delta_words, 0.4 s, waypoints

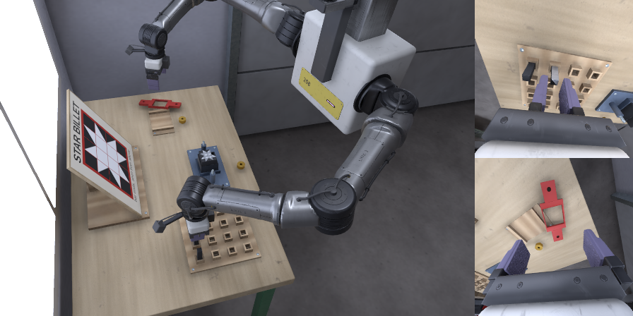R -237 895 1179, 0 100 0, 11 0 99, 94. L -51 947 563, 0 100 0, -28 0 96, 23. Camera 1034, 5 75 66, 100 -7 0

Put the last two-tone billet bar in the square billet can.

R right 0 L left 1 down 14 away 1 tipaway 0
